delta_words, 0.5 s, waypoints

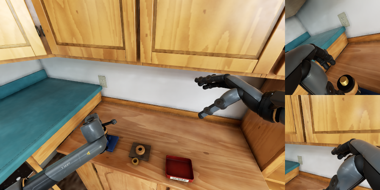R 177 208 304, -65 64 42, 20 -38 90, 96, tips 17 -13 122, 29 106 123, 6 107 125, -18 107 121. L -247 532 486, -2 94 34, 56 29 -78, 66, tips 17 -6 124, 27 -87 125, 6 -88 125, -13 -40 67. Base. Camera 722, 0 55 83, 100 0 0

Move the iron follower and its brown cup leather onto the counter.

R right 0 L left 2 down 15 away 13 tipnear 10 cw 1 tipright 1 open 1t500500500i500500500m500500500r500500500 B500500500
